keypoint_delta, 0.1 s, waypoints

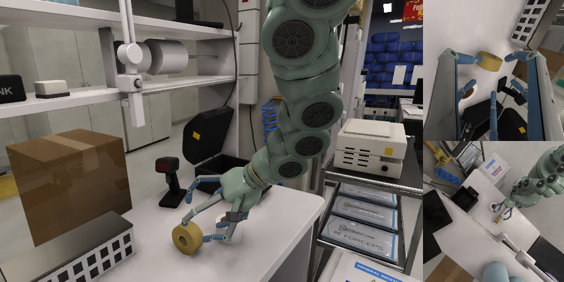R -33 373 537, -58 72 38, -17 -56 81, 90, tips 0 -51 191, 49 -16 192, 30 41 191, -30 41 191, -49 -16 192. Camera 1331, -1 31 95, 100 3 0

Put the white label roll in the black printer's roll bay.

R549495520506505485488502490t500500500i500500500m499500500r500499500l500500500
